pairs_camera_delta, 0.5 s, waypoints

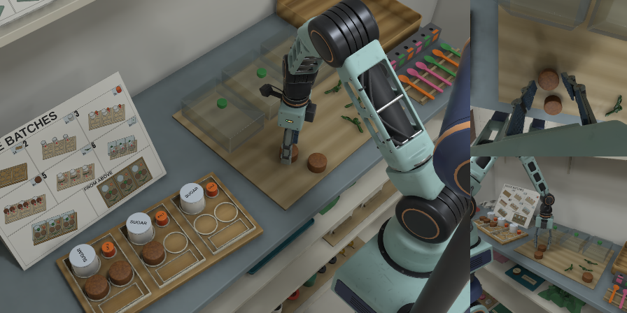R 144 -24 1551, 0 63 78, 31 -74 59, 64. Base. Camera 1251, 0 -62 -79

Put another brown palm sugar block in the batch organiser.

position x=+0 y=+0 z=+0 rotation rx=+0.1 ry=+0.0 rz=+0.0 grip=-20
